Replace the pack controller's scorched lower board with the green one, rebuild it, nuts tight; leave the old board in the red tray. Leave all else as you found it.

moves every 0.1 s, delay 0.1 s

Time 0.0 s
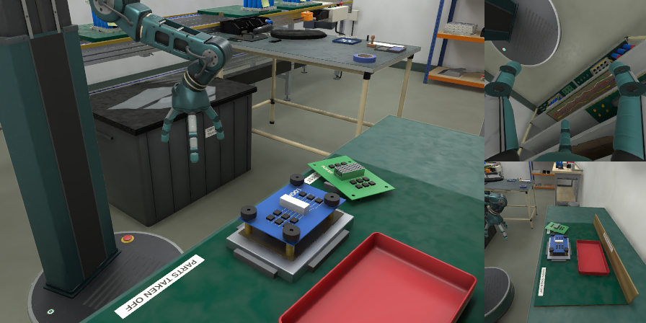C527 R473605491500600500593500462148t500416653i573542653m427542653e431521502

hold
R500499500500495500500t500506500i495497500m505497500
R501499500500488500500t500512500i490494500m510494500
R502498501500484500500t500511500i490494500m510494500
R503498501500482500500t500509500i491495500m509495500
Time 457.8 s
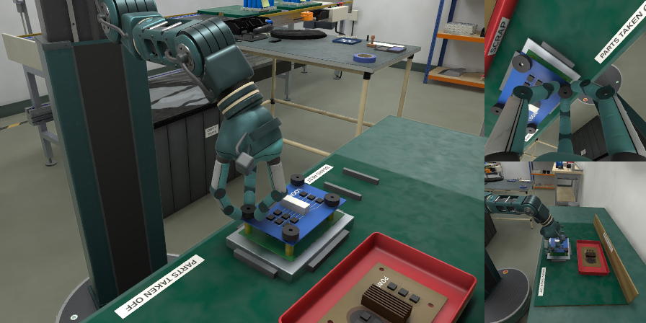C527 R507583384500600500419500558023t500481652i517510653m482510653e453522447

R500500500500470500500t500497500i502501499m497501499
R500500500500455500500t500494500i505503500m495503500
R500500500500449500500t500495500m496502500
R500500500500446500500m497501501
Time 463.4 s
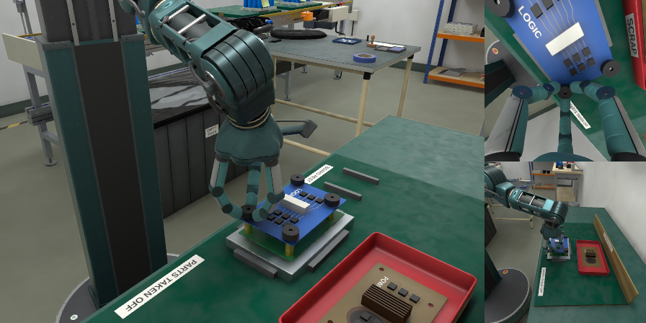C527 R507584384500600499469499405020t500482651i516509651m484509651e469507420

R500499500500554500500
R500499500500555500500
R500499500500555499500
R500499500500554499500
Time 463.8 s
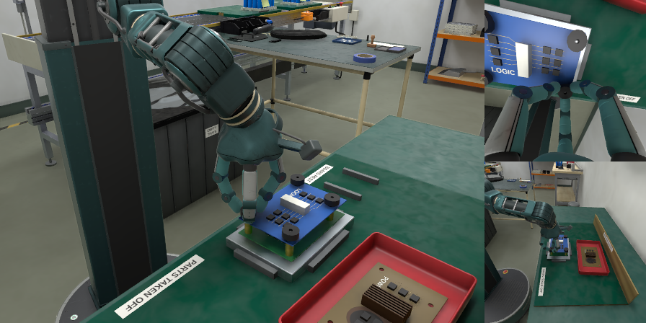C527 R507584384500600500413500450020t500482651i516509651m484509651e459516432

R500499501500554500500t500507497i490494495m511493495
R500499501499553500500t500503499i495497498m505497498
R500499501499551500500t500499500i500500499m499500500
R501499500500538500500i501500500
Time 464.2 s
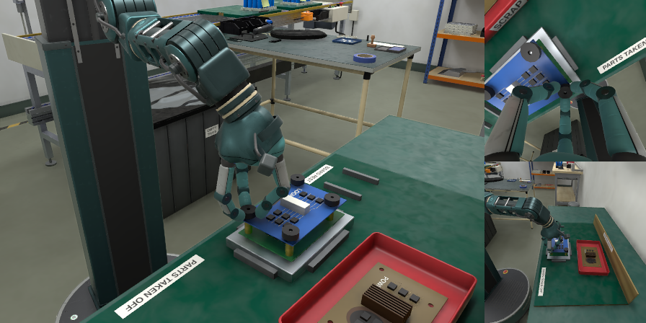C527 R507584384500600500404500529020t500482651i516509652m484509652e453522444

R501498500t500499500i501501500m499501500
R500498501500491500500t500498500i501501500m498501500
R500500501500468500500t500496500i503501500m497502500
R500500500500454500500i503501499
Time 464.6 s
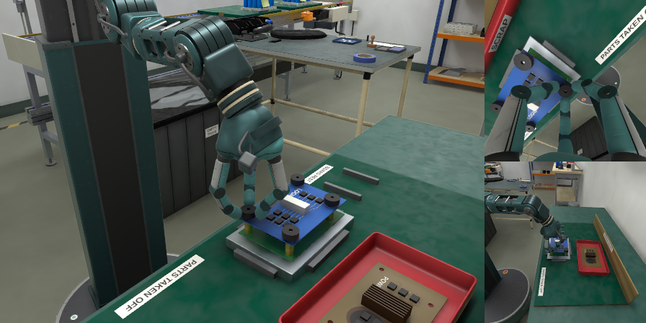C527 R507583384500600500412500547025t500479652i518511652m482510652e453522447

R500500499500448500500t500497500m497502500
R500500499500446500500t500498500i502501500
R500500499500445500500t500498500i502501500m498501500
R500500499500445500500t500498501i502501501
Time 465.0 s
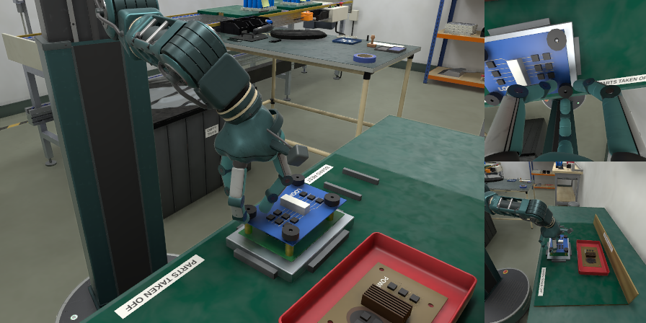C527 R507583384500600500404500471032t500476652i521512652m479512652e456519437

R500500500500446500500
R500500500500446500500
R500499500500445500500
R501499500500445501500m499500500
